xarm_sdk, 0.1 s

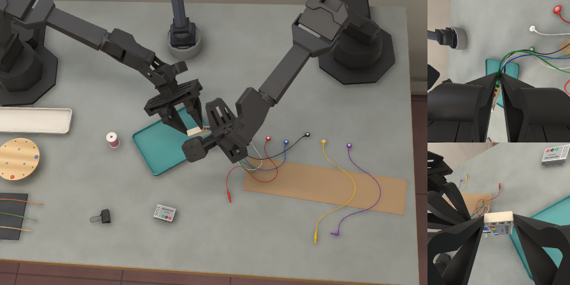R 334 35 139, 49 45 -75, 5 -87 -49, 39. L 333 99 138, -55 -24 -80, 71 36 -61, 5. Camera 1062 192 1541, -44 -7 -90, 2 100 -9
right.set_servo_cartesian([333.7, 35.0, 139.2, -146.9, -26.6, -13.0])
right.set_gripper_position(506)
left.set_servo_cartesian([333.4, 99.1, 138.4, -142.7, -1.4, 115.5])
left.set_gripper_position(58)

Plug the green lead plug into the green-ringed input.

right.set_servo_cartesian([333.9, 35.0, 139.3, -146.8, -26.6, -13.1])
right.set_gripper_position(451)
left.set_servo_cartesian([333.4, 99.1, 138.4, -142.7, -1.5, 115.5])
left.set_gripper_position(2)
